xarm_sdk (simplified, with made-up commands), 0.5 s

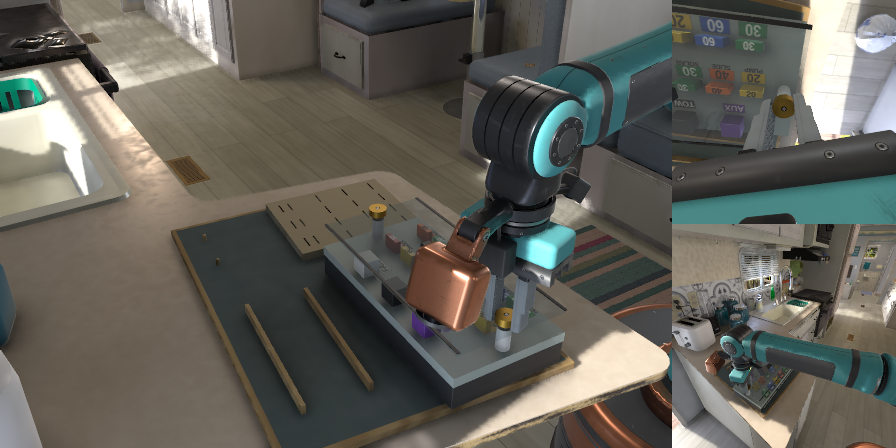R 759 -100 106, 0 0 -100, -1 100 0, 23. Camera 1342 208 608, -61 -60 -51, -69 73 -3
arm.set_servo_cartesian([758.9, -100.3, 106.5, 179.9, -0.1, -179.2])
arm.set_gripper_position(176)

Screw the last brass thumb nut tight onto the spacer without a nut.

arm.set_servo_cartesian([759.1, -100.3, 106.7, 180.3, -0.1, -233.6])
arm.set_gripper_position(0)
